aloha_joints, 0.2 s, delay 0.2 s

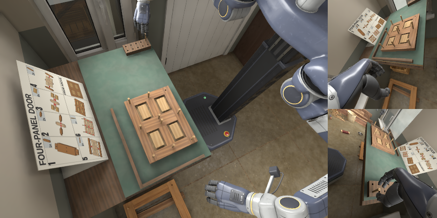R joints 95 81 -88 81 117 -81 -77, 375 -450 107, 0 0 -100, 49 87 0, 21, tips 15 29 124, 24 65 126, 6 65 125, -10 40 66, -21 39 60. L joints 89 86 -87 93 112 -66 -46, 434 383 143, 0 0 -100, -71 70 0, 45, tips 14 -17 125, 21 -78 126, 4 -77 126, -13 -78 122, -28 -80 109. Torso joints 536. Base. Camera 657 256 825, -23 -32 -92, -90 42 8
[1.558, 1.496, -1.520, 1.615, 1.948, -1.148, -0.812, 0.47, 0.014, -0.017, 0.125, 0.021, -0.078, 0.126, 0.004, -0.077, 0.126, -0.013, -0.078, 0.122, -0.028, -0.080, 0.109, 1.657, 1.408, -1.531, 1.416, 2.034, -1.420, -1.343, 0.22, 0.015, 0.029, 0.124, 0.024, 0.065, 0.126, 0.006, 0.065, 0.125, -0.010, 0.040, 0.066, -0.021, 0.039, 0.060, 0.536, 0.000, 0.000, 0.000]

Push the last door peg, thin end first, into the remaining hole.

[1.559, 1.496, -1.521, 1.615, 1.948, -1.148, -0.812, 0.47, 0.014, -0.017, 0.125, 0.021, -0.078, 0.126, 0.004, -0.077, 0.126, -0.013, -0.079, 0.122, -0.028, -0.079, 0.109, 1.655, 1.372, -1.552, 1.409, 2.000, -1.398, -1.360, 0.22, 0.015, 0.029, 0.124, 0.024, 0.066, 0.126, 0.006, 0.065, 0.125, -0.010, 0.040, 0.066, -0.021, 0.039, 0.059, 0.536, 0.000, 0.000, 0.000]
